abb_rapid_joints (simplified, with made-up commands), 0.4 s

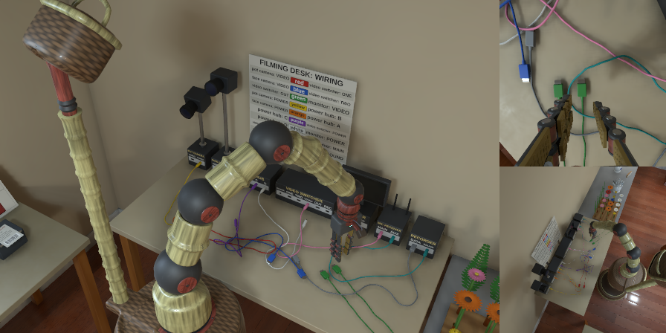R joints 29 22 30 89 0 39 -90, 541 -281 968, 1 0 -100, 87 -49 1, 32. Torso joints 296. Base. Camera -595 -626 2271, 66 41 -63, 52 -85 -1
MoveAbsJ [29.0,21.6,29.9,89.2,0.2,38.7,-89.6], v10, fine, tool0;
g_MoveTo 32.0;
Set_torso [296.0];
Set_base [0.0,0.0,0.0];

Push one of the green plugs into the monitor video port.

MoveAbsJ [29.0,26.1,32.0,87.3,0.2,34.1,-89.7], v150, fine, tool0;
